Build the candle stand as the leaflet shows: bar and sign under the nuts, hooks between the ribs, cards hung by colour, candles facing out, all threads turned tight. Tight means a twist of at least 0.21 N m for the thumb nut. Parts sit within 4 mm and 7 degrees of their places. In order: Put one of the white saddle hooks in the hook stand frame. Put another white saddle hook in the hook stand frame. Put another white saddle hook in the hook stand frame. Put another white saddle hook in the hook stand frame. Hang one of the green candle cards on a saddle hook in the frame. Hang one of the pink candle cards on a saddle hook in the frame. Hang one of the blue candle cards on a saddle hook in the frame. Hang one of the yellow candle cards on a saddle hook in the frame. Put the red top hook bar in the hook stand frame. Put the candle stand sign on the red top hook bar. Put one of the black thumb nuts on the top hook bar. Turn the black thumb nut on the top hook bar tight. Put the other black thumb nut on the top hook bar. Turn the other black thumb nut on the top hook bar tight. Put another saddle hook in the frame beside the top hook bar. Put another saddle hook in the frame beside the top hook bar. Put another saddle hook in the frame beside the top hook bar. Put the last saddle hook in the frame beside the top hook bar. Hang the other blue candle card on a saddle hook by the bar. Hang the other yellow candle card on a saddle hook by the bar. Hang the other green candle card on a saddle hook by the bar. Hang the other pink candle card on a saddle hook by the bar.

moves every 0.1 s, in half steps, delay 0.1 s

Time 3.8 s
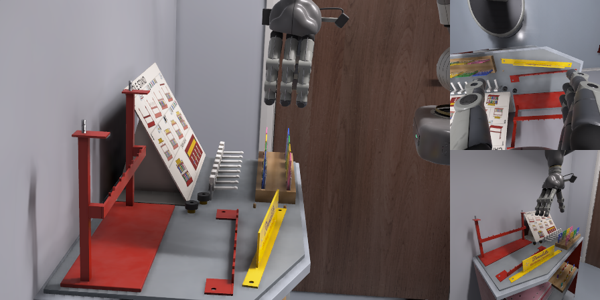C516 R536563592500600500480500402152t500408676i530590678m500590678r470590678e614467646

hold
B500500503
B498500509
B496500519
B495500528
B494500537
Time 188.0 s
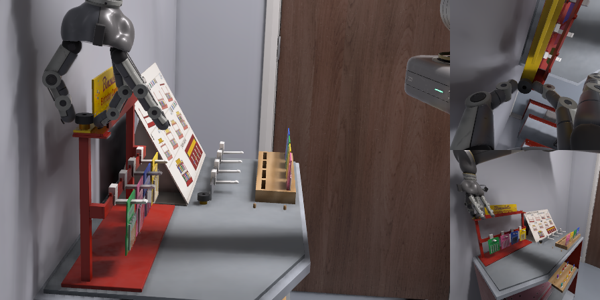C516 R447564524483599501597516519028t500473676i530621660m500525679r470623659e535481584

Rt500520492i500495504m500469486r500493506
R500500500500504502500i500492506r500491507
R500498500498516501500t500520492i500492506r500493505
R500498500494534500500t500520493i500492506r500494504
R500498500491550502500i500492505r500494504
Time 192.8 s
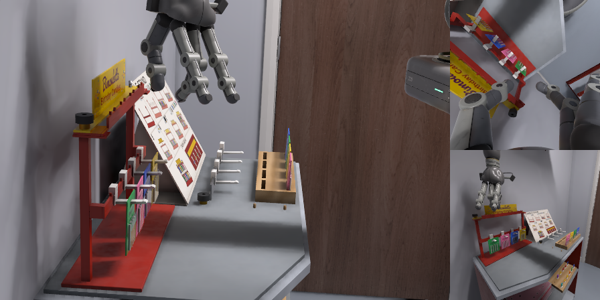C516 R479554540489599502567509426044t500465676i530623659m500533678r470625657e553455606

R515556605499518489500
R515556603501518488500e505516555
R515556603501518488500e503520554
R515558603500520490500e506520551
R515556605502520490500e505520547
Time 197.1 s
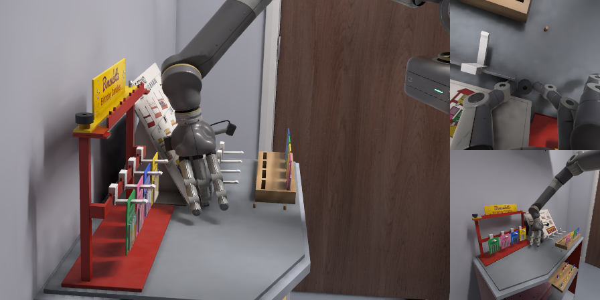C516 R493634631521598504517500401032t500471675i530622660m500526678r470625657e547497646

Rt500504500m500496500
Rt500501500m500498500
Rt500504499i500500499m500492498r500498502
Rt500507497i500496503m500487495r500493506
R500490500t500508497i500493506m500486495r500490508
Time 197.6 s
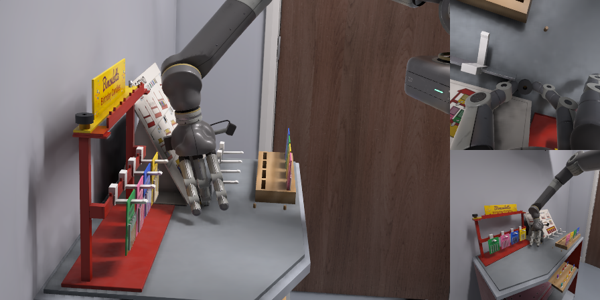C516 R493634631521598504517500401027t500474676i530621660m500524678r470624657e547497646

R500470500t500510497i500493505m500485495r500491507
R500456500i500495503r500492506
R500454500498500500500i500496503r500492505
R500466500i500493504r500492505e513482507
R500484500i500493504r500492505
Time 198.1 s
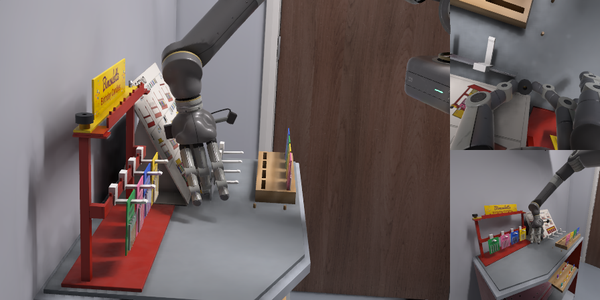C516 R493627631520598504517500401024t500475675i530610668m500523678r470613666e549491646

Ri500496502r500492505
Ri500495502r500492505
Ri500495503r500494503
R500488500
R500470500i500495503
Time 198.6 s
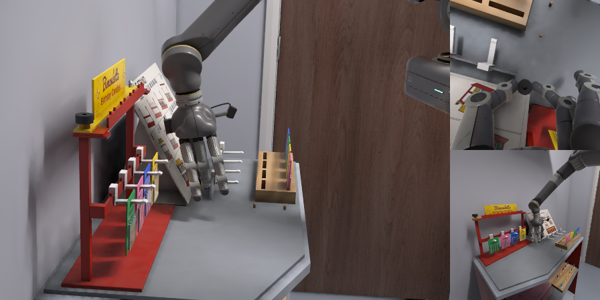C516 R493624631521598503517499401024t500475675i530601673m500523678r470600674e550490647

R502448500502504500500i500498501r500498501
R504426499504510501500
R506420500505524503500r500497501
R513426499509544504500e532442496
R516434500513558505500
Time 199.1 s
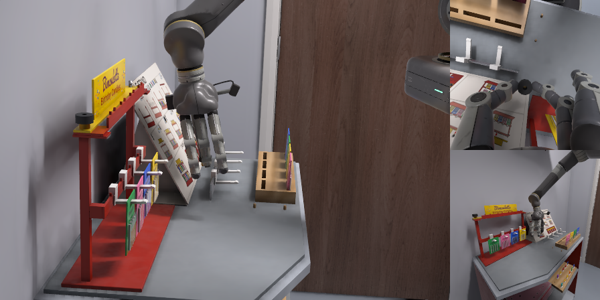C516 R494608631519598504508502400024t500475675i530598675m500523678r470597676e555478645

R519438499515568508500
R519438499515574508500
R521436499512574509500
R521436499512574509500
R521438499512576509500e540444471
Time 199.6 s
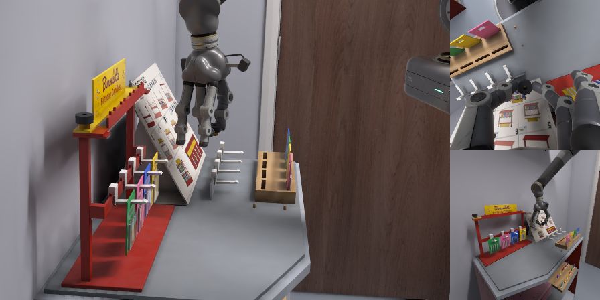C516 R499591631514599506445513417024t500475675i530598675m500523678r470595676e565460640

R519438497512576509500e540446471
R519438497510576511500
R517444498510574511500
R512452495508574510500
R502462490507574512500
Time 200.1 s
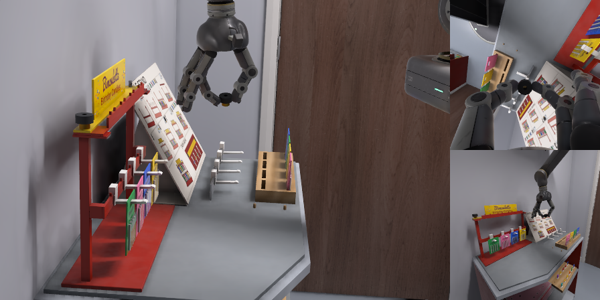C516 R504574631508599508403510477024t500475675i530598675m500523678r470595676e576445630

R497472489507576512500
R491478487505574512500e509486473
R487484484505574512500e506490477
R487486486505574514500
R487488484502574515500
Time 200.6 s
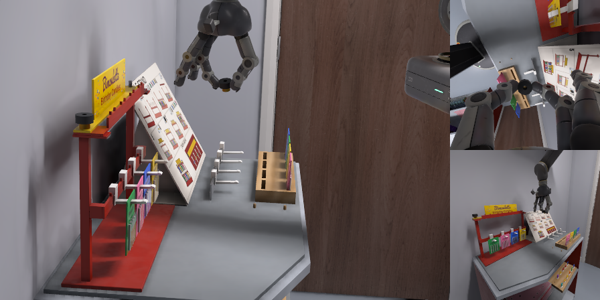C516 R503566627503599510412498547024t500475675i530598675m500523678r470595676e580439621

R487486484502574515500
R487486484502574515500
R487488484500574515500
R487488484500574516500
R487486484500574516500e503492480
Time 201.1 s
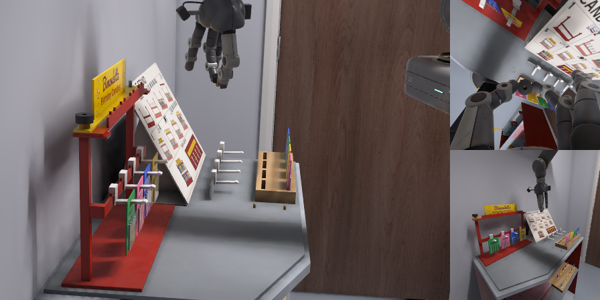C516 R499562623497599512466487593024t500475675i530598675m500523678r470595676e581436613

R487486484498574516500
R487486486496574517500
R485486484496574517500
R483486485496570516500
R478488488496564516500
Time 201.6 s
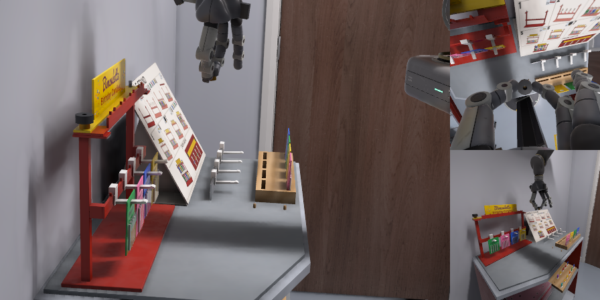C516 R495559619491599514538490592024t500475675i530598675m500523678r470595676e582433606

R461492492497556514500
R433494496497546512500
R410496498498530508500e440536508
R398500503499514504500
R395502509
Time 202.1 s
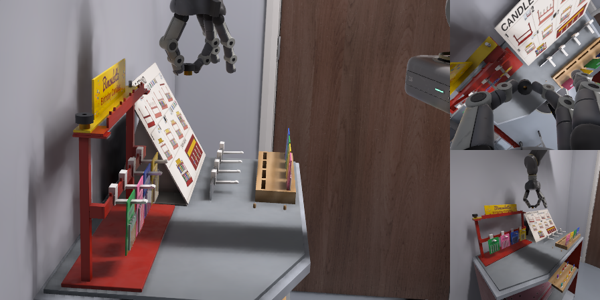C516 R480556617487598516577499564024t500475675i530598675m500523678r470595676e574438604

R393504506
R410504504
R441504504
R470502503
R485500502
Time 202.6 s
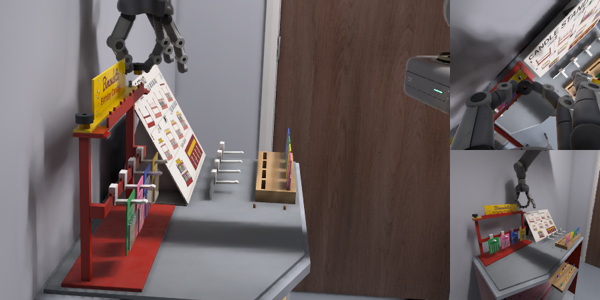C516 R455557618488598516578499562024t500475675i530598675m500523678r470595676e555452605

R492502500
R494502500
hold
hold
hold
